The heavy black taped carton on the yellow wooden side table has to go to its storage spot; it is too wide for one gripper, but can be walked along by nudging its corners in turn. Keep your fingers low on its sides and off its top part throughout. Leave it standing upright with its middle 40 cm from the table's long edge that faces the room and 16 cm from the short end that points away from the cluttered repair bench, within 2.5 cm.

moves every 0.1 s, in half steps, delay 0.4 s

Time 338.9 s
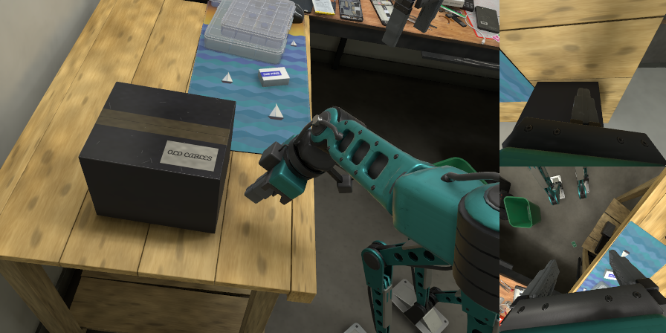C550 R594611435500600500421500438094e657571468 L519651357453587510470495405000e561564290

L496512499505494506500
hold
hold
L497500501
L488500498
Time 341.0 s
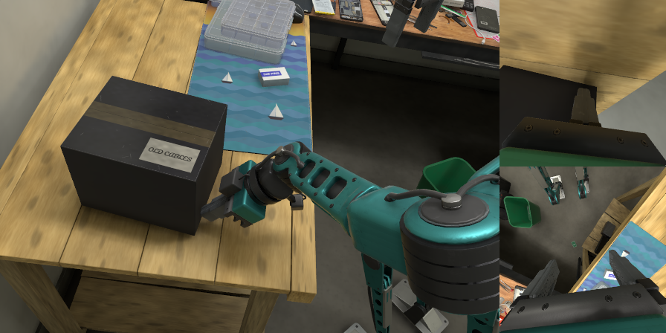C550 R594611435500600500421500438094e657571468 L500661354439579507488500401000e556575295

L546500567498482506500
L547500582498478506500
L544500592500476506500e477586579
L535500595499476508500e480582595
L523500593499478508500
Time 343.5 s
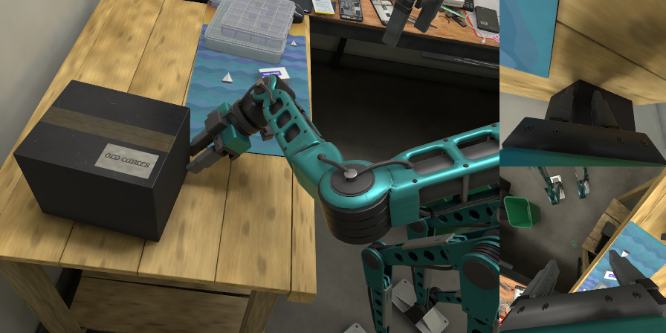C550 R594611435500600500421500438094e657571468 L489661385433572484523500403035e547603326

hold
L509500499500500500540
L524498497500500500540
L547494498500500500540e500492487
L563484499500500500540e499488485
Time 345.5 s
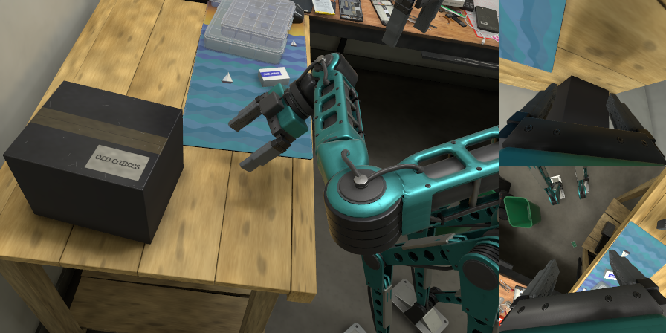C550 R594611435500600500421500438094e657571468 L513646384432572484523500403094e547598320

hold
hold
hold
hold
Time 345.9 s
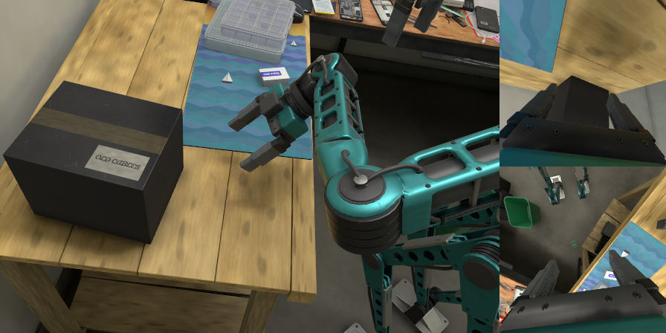C550 R594611435500600500421500438094e657571468 L513647384432572484523500403094e547598320

hold
hold
hold
hold
hold
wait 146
done
